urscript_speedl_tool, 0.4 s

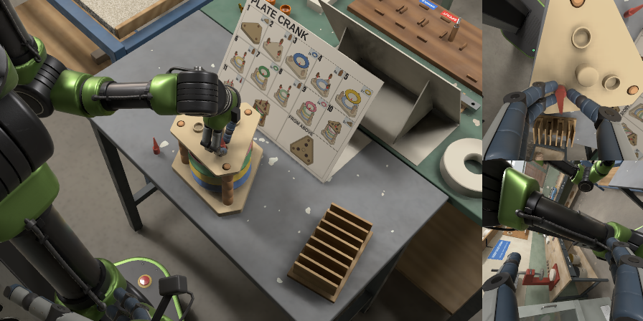R -188 599 202, -76 32 57, 51 84 21, 126, tips 0 -75 146, 12 74 147, -12 74 147. L -41 971 683, -1 100 -3, 54 3 84, 12, tips 0 15 146, 12 -16 147, -12 -14 147. Base. Camera 2019, 0 84 55, 100 0 0

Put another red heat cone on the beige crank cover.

speedl(in_tool([0.000, 0.000, 0.000, 0.00, 0.00, 0.00]), a=5) # right
rq_move(0) # right
set_thumb([0.000, 0.000, 0.000]) # right
set_index([0.000, 0.000, 0.000]) # right
set_middle([0.000, 0.000, 0.000]) # right
speedl(in_tool([-0.002, -0.003, -0.114, 0.00, 0.00, 0.00]), a=5) # left
rq_move(202) # left
set_thumb([0.000, 0.015, 0.000]) # left
set_index([0.000, -0.007, 0.000]) # left
set_middle([0.000, -0.013, 0.000]) # left
set_base([0.000, 0.000, 0.000])
